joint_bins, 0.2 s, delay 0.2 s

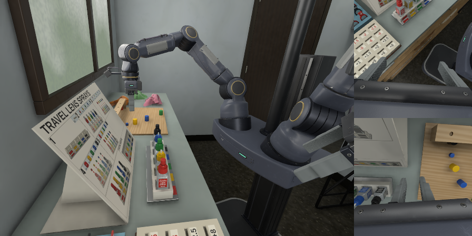R joints 14 40 26 72 -37 76 24, 563 -245 155, 0 1 -100, -11 -99 -1, 27. L joints 49 -3 8 106 21 74 -112, 336 351 234, 27 -52 -81, -89 -46 0, 110. Torso joints 528. Base. Camera 678 508 410, -38 -85 -37, -92 39 6

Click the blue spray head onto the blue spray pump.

143 134 126 115 127 129 110 62 128 128 128 128 128 128 128 255 128 128 128 128
